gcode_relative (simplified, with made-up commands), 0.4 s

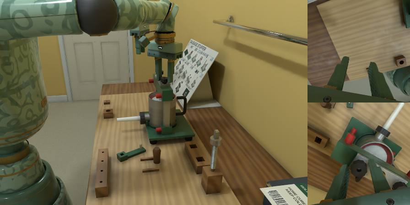R 569 -48 237, 1 0 -100, -69 72 -1, 35. L 524 298 265, 0 0 -100, -52 -85 0, 36. Base. Camera 412 -822 485, 14 91 -39, 99 -15 -1

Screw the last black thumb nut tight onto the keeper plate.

T1 G91 G1 X-0.3 Y-0.2 Z0.5 A0.1 B0.1 C1.3 S35.3
